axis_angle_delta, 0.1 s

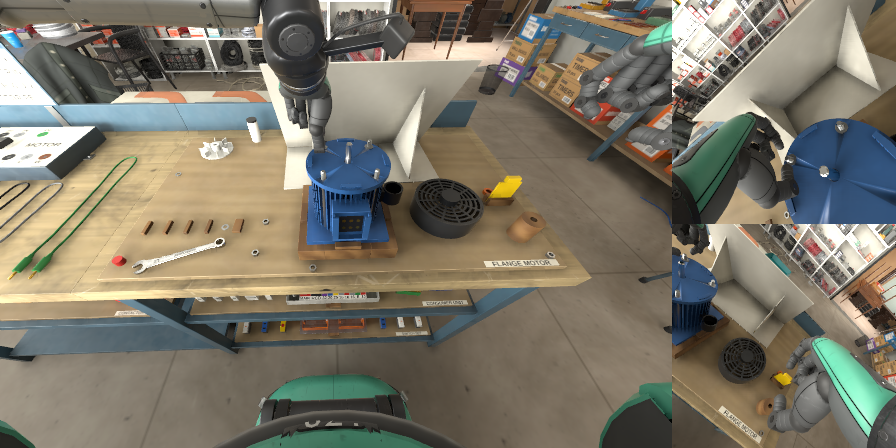R 382 -328 276, 1 0 -100, 99 17 1, 24, tips 16 20 106, 17 74 107, 7 43 74, -10 40 66, -21 39 60. L 513 13 187, -1 0 -100, -100 0 1, 12, tips 18 -27 107, 18 -66 108, 6 -44 74, -10 -41 64, -22 -40 58. Base. Head -2 43. Camera 144 -3 412, 63 -2 -78, -3 -100 0

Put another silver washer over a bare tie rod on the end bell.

right position: 0.0 0.0 0.0; gripper: 2.4; thumb: 0.0 0.0 0.0; index: -0.1 0.0 0.0; middle: 0.0 0.0 0.0; ring: 0.0 0.0 -0.1; little: 0.0 0.0 -0.1
left position: -0.1 0.0 1.9; rotation: 0.69 -0.18 -0.70 0.1; gripper: 1.3; thumb: 0.0 0.0 0.0; index: 0.0 0.0 0.0; middle: 0.0 0.0 0.0; ring: 0.0 0.0 0.1; little: 0.1 0.1 0.1
base: 0.0 0.0 0.0
